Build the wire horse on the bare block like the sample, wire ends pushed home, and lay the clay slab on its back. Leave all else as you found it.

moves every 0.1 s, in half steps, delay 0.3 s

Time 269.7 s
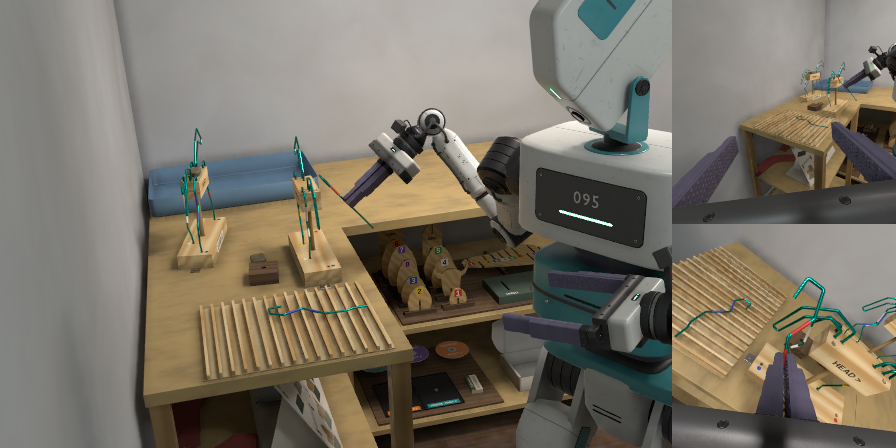C523 R496661678422559481454464581003e590677662 L561641506426515566566492575128e651692478

R466508600497504530500e455498511
R461514597495504530500e449492515
R454520584495504530500e445488516
R449524568495502528500e443486513
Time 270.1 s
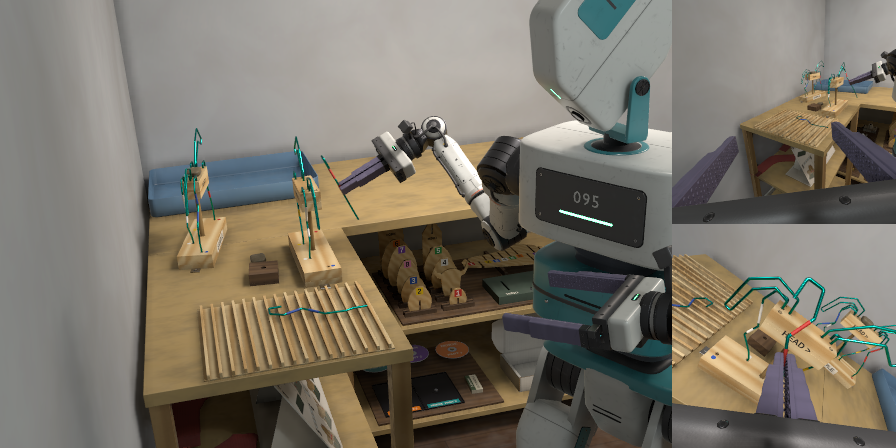C523 R492661701410540481464459584003e584678662 L561641506426515566566492575128e651692478

R452522545496502524500e447490508
R457518522496502520500
R465516505498502514500
R470514495498500512500
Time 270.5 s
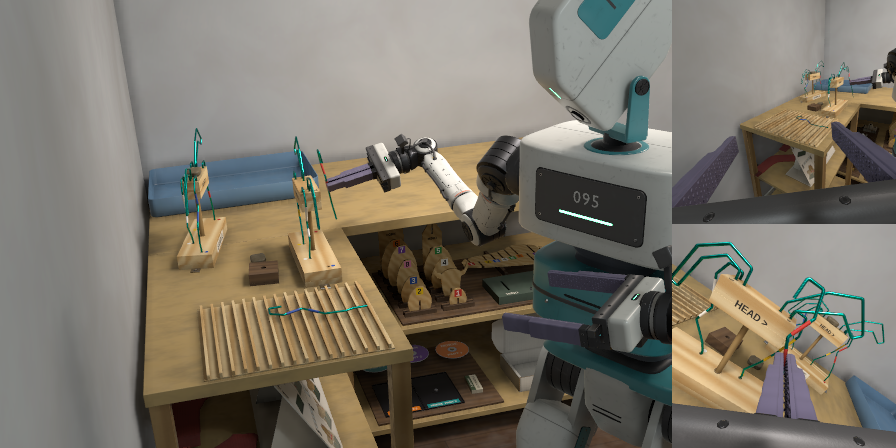C523 R483665720403517480475456586003e572675665 L561641506426515566566492575128e651692478

R475512488497498510500
R478510484498498508500
R483506486498500506500
hold
